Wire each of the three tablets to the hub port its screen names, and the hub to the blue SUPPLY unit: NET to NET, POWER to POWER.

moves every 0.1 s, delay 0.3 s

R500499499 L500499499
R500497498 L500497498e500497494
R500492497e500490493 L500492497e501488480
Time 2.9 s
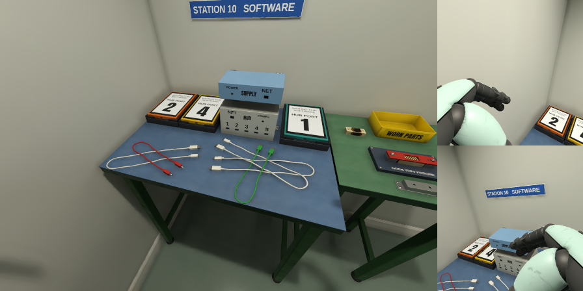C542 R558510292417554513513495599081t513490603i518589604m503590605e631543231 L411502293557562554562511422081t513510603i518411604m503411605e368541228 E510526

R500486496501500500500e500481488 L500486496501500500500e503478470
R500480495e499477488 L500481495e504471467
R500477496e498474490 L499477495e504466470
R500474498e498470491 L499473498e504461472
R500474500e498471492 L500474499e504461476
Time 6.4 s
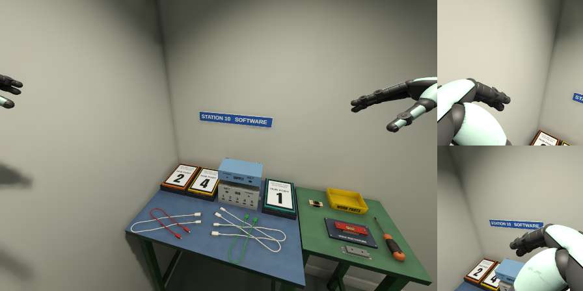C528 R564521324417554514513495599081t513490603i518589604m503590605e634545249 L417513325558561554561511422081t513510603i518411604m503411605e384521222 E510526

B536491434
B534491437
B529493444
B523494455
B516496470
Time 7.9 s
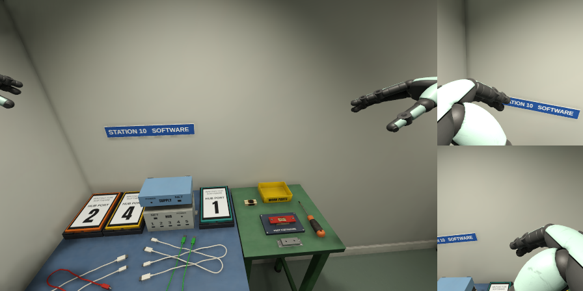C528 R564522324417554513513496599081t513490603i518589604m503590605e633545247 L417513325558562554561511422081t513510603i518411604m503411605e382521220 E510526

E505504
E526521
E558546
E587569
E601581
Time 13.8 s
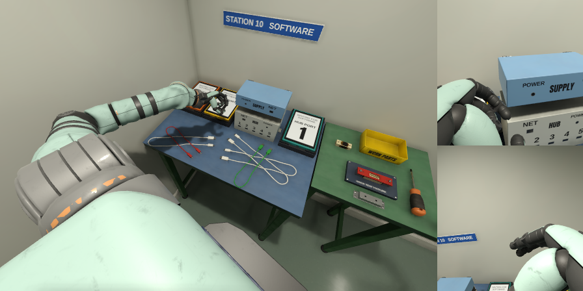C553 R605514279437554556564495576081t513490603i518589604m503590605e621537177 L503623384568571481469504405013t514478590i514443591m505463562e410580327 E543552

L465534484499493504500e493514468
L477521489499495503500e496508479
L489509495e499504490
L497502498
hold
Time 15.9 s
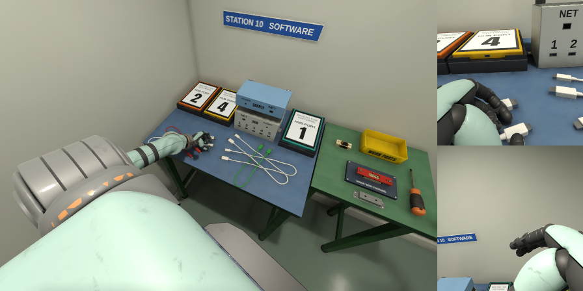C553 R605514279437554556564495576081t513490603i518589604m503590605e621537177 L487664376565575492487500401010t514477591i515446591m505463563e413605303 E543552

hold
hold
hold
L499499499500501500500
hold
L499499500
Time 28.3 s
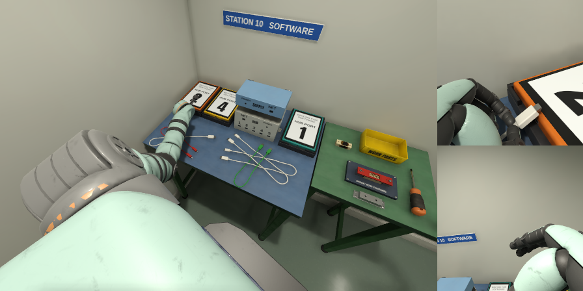C553 R605514279437554556564495576081t513490603i518589604m503590605e620536177 L455657427529579554588500453000t515468589i516455592m506463554e455614319 E543552

hold
hold
L497499493
L495500486
L494501481
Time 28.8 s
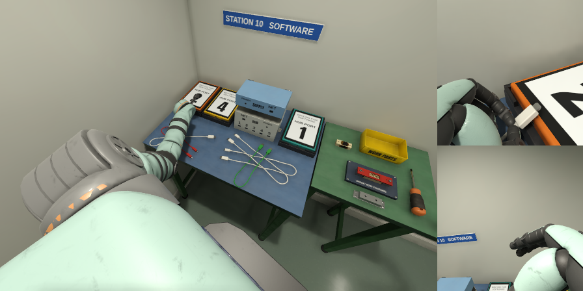C553 R605514279437554556564495576081t513490603i518589604m503590605e620536177 L455657428529579554588500453000t515468590i516456592m506462553e455613320 E543552

L496503478
L497506480
L498509484
L499509490
L500508495
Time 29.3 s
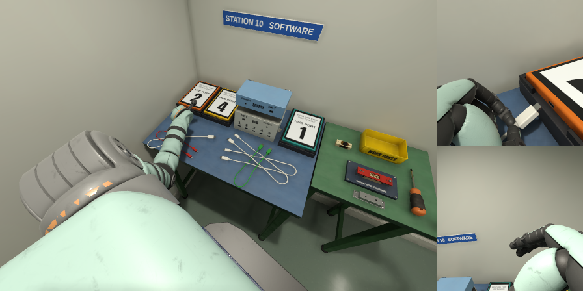C553 R605514279437554556564495576081t513490603i518589604m503590605e621536177 L453659418529579554588500453000t515468590i516456592m506462553e453619310 E543552

L499508498
L499505499
L499501499
L499500499
hold
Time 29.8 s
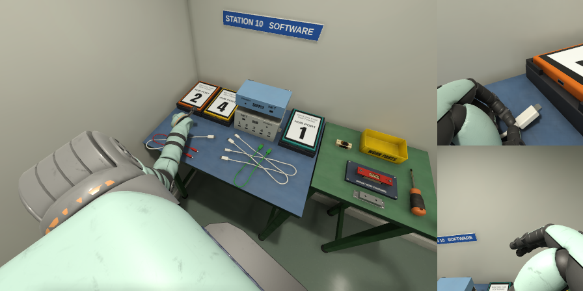C553 R605514279437554556564495576081t513490603i518589604m503590605e620536177 L453664416529579554588500453000t515468590i516456592m506462553e453620307 E543552

hold
Li503515489
Lt501491495i502509493m500501502
Lt500501499i500497497m500500505
Lt499509501i498488499m500501508
Lt499511502i498487500
Lt500509501
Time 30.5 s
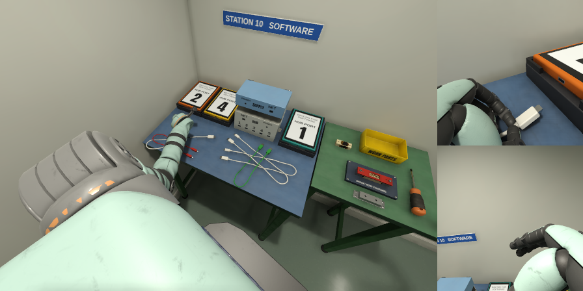C553 R605514279437554556564495576081t513490603i518589604m503590605e620536177 L453664416529579554588500453000t515468590i516455592m506463554e453620308 E543552

Lt500504500i499496500m499500502
hold
Li500501500m500500501
hold
hold
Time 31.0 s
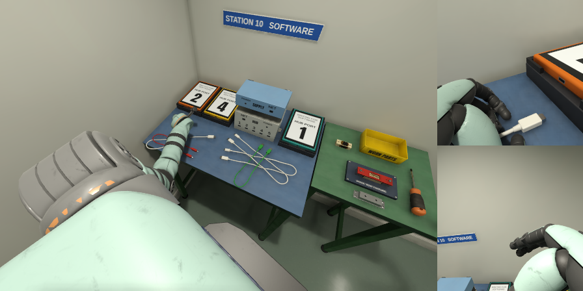C553 R605514279437554556564495576081t513490603i518589604m503590605e620536177 L453664416529579554588500453013t514478591i514443592m505463562e453620308 E543552

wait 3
L500498499
L499493497
L497488494
L494485490
L493484488
L494485489e492502489
L495487491
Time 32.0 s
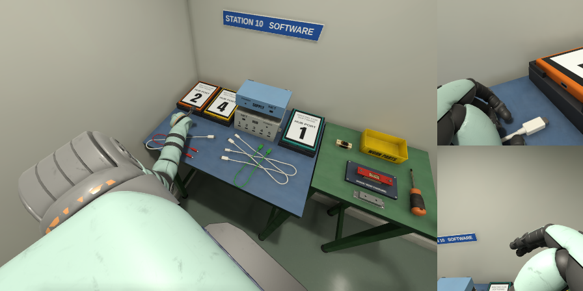C553 R605514279437554556564495576081t513490603i518589604m503590605e620536177 L452661414529579554588500453013t514478591i514443592m505463562e452620306 E543552

L497492495
hold
hold
hold
L502501506501500500500
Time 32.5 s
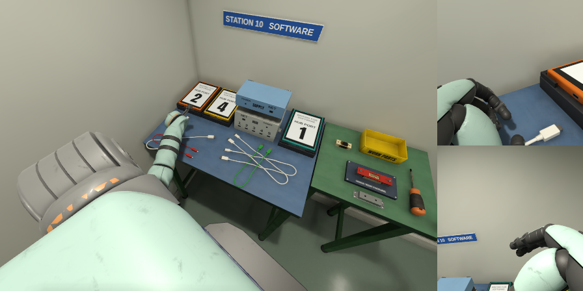C553 R605514279437554556564495576081t513490603i518589604m503590605e621537177 L450656410529579554588500453013t514478591i514443592m505463562e450622301 E543552

L505503512502499499500
L507505514503498498500
L508507515503498499500
L507508513502499499500
L504509510501499499500
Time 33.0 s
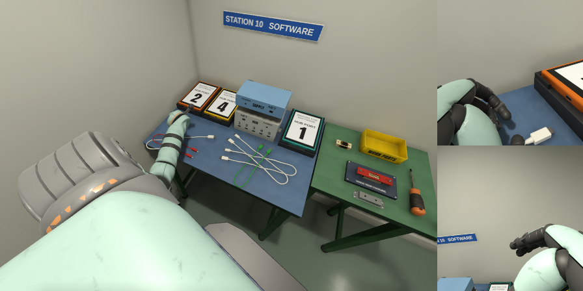C553 R605514279437554556565495576081t513490603i518589604m503590605e621537177 L452657414529577557589500454013t514478591i514443592m505463562e452621305 E543552

L502508506
L501507502
L500505500
L500503500
L500502500
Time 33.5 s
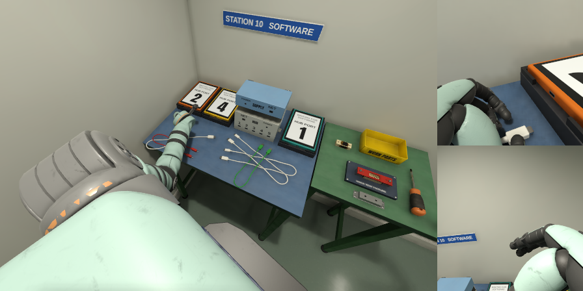C553 R605514279437554556564495576081t513490603i518589604m503590605e620537177 L455663419529576558590500456013t514478591i514443592m505463562e455619310 E543552

hold
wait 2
Lt501495500i501505500
hold
Li501505500
Lt500498500i500505500
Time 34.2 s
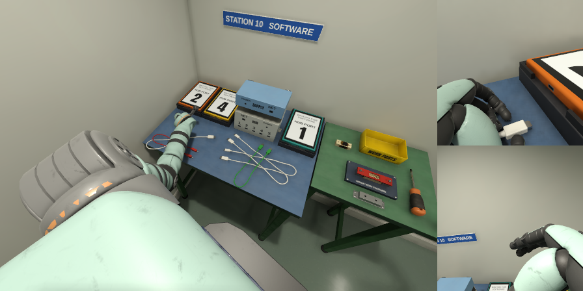C553 R605514279437554556564495576081t513490603i518589604m503590605e620537177 L455664420529576558590500456012t514478591i514443592m505463562e455619311 E543552

Li500505500
Lt500498500i501505500
Lt500499499i501503499
Lt501492495i502509494m500500498
Lt502485491i503514489m500500497
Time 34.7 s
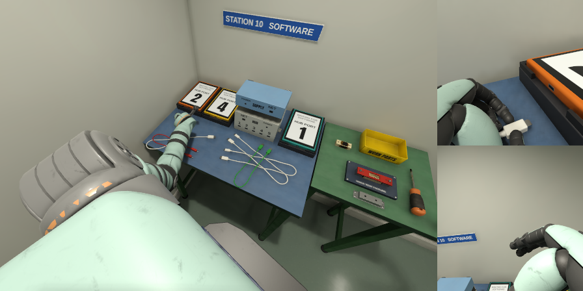C553 R605514279437554556564495576081t513490603i518589604m503590605e620537177 L455664420529576558590500456004t515473591i515450592m505463562e455619311 E543552

Lt502483490i503516488
L499496499t502482490i503517488m500500497
L499492499
L499489499t502481489m500500497
L499486499
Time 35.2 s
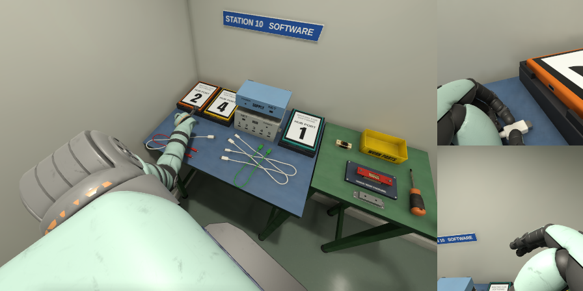C553 R605514279437554556564495576081t513490603i518589604m503590605e620537177 L455664420529576558590500456003t515473590i516452591m505463559e455619311 E543552

L500487500
L500493500i503518488m500500498
hold
hold
Li504518487m500499498
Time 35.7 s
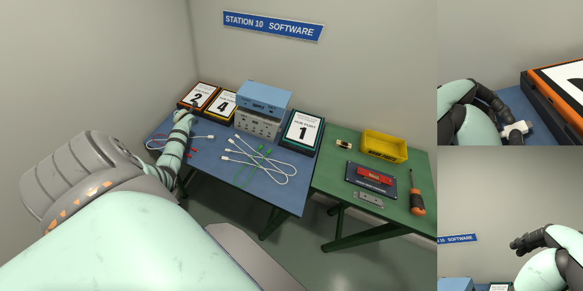C553 R605514279437554556564495576081t513490603i518589604m503590605e620537177 L455659420529576558590500456002t515472590i516452592m506463556e455619310 E543552

L499495500
L498488500500500501500
L496486503499499501500
L493489508498498501500
L494495512
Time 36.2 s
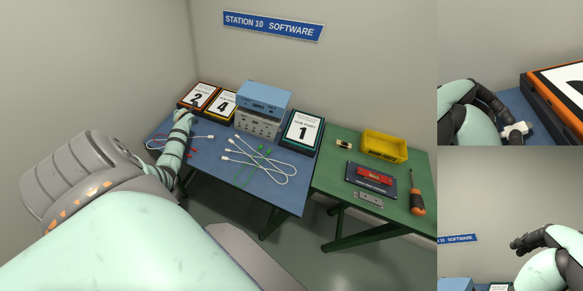C553 R605514279437554556564495576081t513490603i518589604m503590605e620537177 L454658420529576558590500456003t514473591i515452593m506462553e455619310 E543552

L499503513499499501500
L503505510
L504503505
hold
L501498499
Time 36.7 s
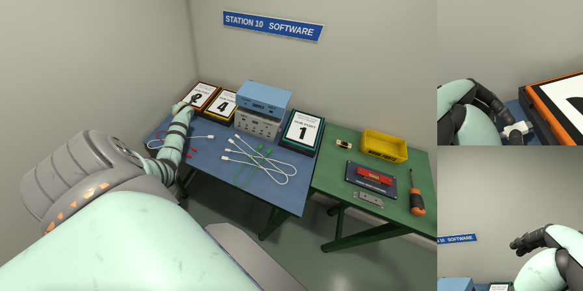C553 R605514279437554556564495576081t513490603i518589604m503590605e621537177 L453655425526578557591501458003t514473591i515452593m506462553e456616316 E543552

hold
hold
hold
L501499503
L502498505
